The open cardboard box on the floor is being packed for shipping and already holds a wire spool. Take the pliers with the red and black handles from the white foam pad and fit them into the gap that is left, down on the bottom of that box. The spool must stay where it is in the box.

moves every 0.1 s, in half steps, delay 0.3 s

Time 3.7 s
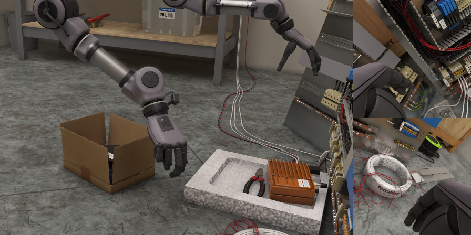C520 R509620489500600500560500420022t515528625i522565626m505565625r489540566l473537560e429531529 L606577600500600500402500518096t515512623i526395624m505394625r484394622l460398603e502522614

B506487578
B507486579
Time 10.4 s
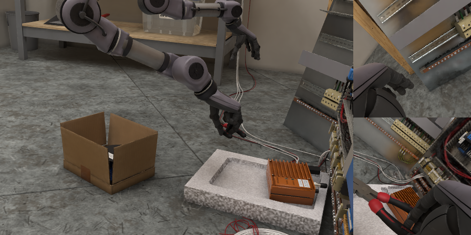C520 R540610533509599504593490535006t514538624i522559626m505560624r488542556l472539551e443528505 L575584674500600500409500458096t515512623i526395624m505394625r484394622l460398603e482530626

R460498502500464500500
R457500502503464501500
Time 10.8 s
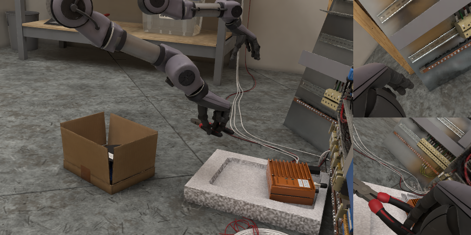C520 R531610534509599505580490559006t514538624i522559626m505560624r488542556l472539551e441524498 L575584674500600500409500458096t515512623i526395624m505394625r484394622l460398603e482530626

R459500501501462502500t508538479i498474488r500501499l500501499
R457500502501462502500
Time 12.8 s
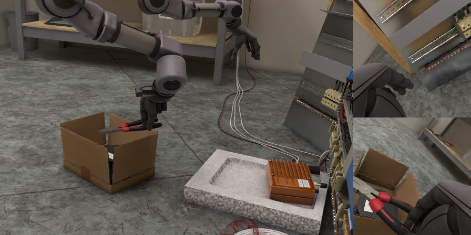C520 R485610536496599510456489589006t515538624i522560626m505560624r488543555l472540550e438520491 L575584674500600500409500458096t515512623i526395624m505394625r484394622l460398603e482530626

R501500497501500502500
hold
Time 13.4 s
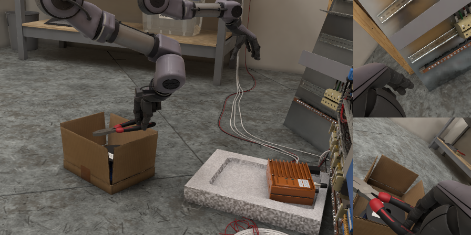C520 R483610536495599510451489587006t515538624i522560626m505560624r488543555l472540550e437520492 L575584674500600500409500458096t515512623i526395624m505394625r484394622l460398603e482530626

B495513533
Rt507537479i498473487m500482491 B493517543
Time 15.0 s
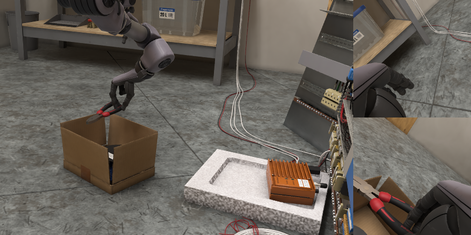C520 R459610578490599504407489536006t516538624i522559626m505559624r488543555l472540550e453520515 L442584743500600500457500410096t515512623i526395624m505394625r484394622l460398603e402530646

R506498499 B494512533
B497508521
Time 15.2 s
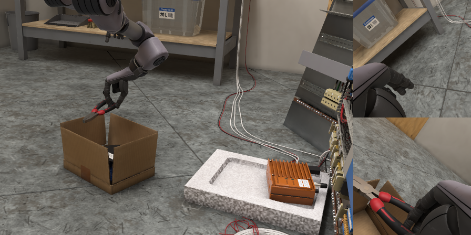C520 R455610582490599503405489528006t516538624i522559626m505559624r488543555l472540550e453520518 L424584745500600500464500407096t515512623i526395624m505394625r484394622l460398603e392530645

B499504510
hold
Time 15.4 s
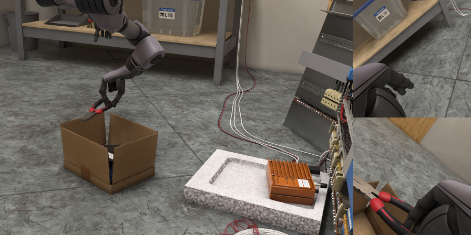C520 R452610584490599503403489523006t516538624i522559626m505559624r488543555l472540550e454520520 L413584745500600500469500405096t515512623i526395624m505394625r484394622l460398603e386530644

hold
hold
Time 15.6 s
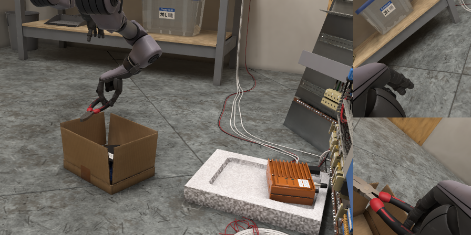C520 R450610584490599503403489522006t516538624i522559626m505559624r488543555l472540550e454520521 L408584745500600500470500404096t515512623i526395624m505394625r484394622l460398603e384530643

hold
Rt505537479i498473486
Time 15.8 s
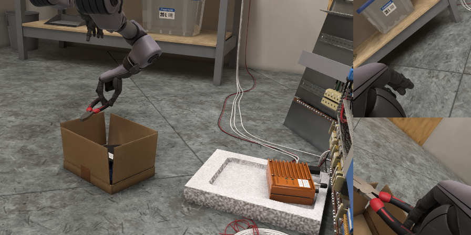C520 R451610585490599503403489522006t516538624i522559626m505559624r488543555l472540550e454520521 L410584745500600500470500404096t515512623i526395624m505394625r484394622l460398603e384530643

hold
hold
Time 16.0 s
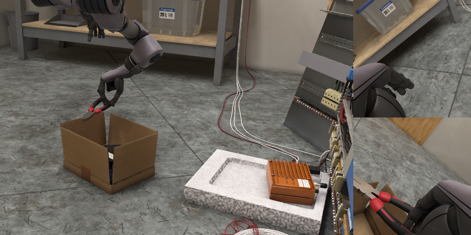C520 R452610584490599503403489522006t516538624i522559626m505559624r488543555l472540550e454520521 L410584745500600500470500405096t515512623i526395624m505394625r484394622l460398603e384530643

hold
R502498499498500501500
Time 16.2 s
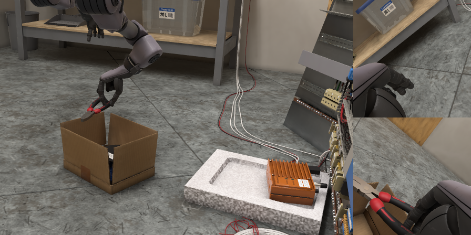C520 R451610584490599503403489522006t515538624i521559626m505560625r488543555l472540550e454520521 L409584745500600500470500404096t515512623i526395624m505394625r484394622l460398603e384530643

R500500500500500500500
R500526500503498498500
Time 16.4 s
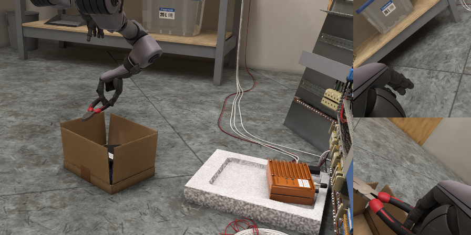C520 R451610584490599503403489522006t515538624i521559626m505560625r488543555l472540550e454520521 L410584745500600500470500404096t515512623i526395624m505394625r484394622l460398603e384530643

R500562500510496497500
R500582500515498494500
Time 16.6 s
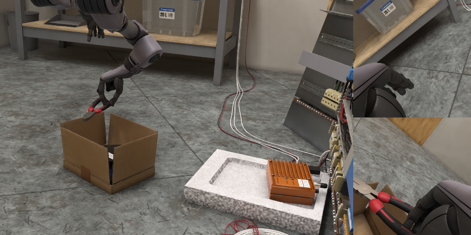C520 R451610584490599503403489522006t515538624i521559626m505560625r488543555l472540550e454520521 L410584745500600500470500404096t515512623i526395624m505394625r484394622l460398603e384530643

R502586499516500491500
R501560497510500494500
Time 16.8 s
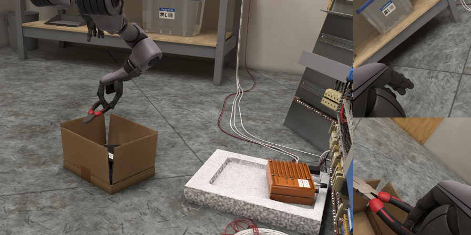C520 R451617584491599506403490520006t515538624i521559626m505560625r488543555l472540550e454522523 L410584745500600500470500404096t515512623i526395624m505394625r484394622l460398603e384530643

R501524497
hold
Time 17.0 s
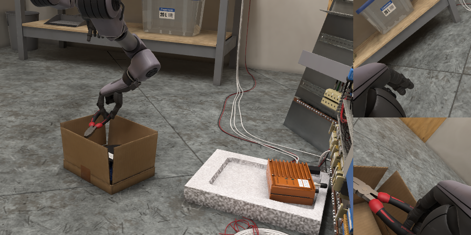C520 R452626585494599512402492519006t515538624i521559626m505560625r488543555l472540550e454524526 L410584745500600500470500404096t515512623i526395624m505394625r484394622l460398603e384530643

hold
R500498500
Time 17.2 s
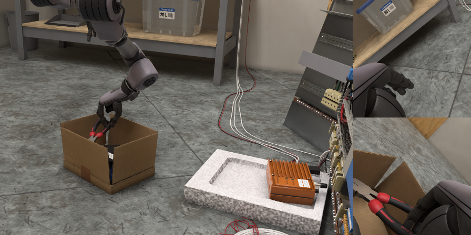C520 R452630585495599514402493519006t515538624i521559626m505560625r488543555l472540550e454525528 L410584745500600500470500404096t515512623i526395624m505394625r484394622l460398603e384530643

hold
hold
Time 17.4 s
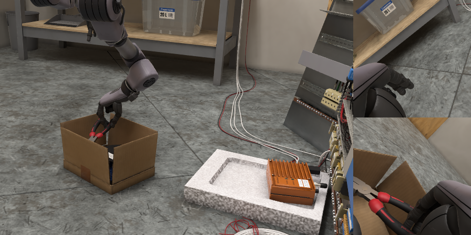C520 R452630584495599514402493519006t515538624i521559626m505560625r488543555l472540550e454525527 L410584745500600500470500404096t515512623i526395624m505394625r484394622l460398603e384530643

R498498501
Rt507537479i498473486
hold
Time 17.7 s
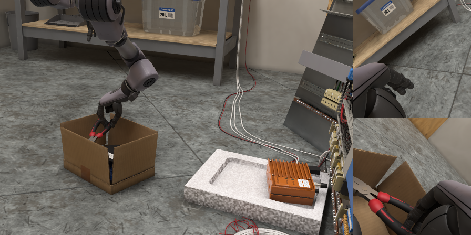C520 R452630584495599514402493519006t515538624i521559626m505560625r488543555l472540550e454525527 L410584745500600500470500404096t515512623i526395624m505394625r484394622l460398603e384530643

hold
R500528500502500499500
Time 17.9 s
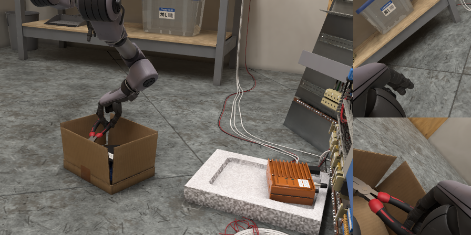C520 R451630585495599514402493519006t515538624i521559626m505560625r488543555l472540550e454525528 L410584745500600500470500404096t515512623i526395624m505394625r484394622l460398603e384530643

R497556499
R497560499503502501500
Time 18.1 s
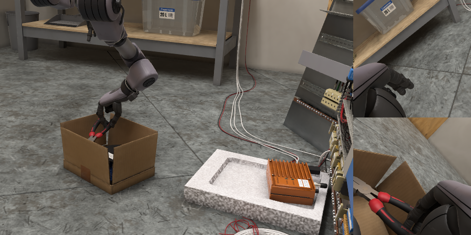C520 R451630585495599514402493519006t515538624i521559626m505560625r488543555l472540550e454525528 L410584745500600500470500404096t515512623i526395624m505394625r484394622l460398603e384530643

R500552500
R504548500500500500500
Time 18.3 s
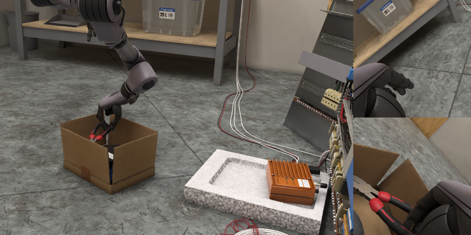C520 R451636584496599514402493519006t515538624i521559626m505560625r488543555l472540550e454528531 L410584744500600500470500404096t515512623i526395624m505394625r484394622l460398603e384530643

R506540499
R505536497
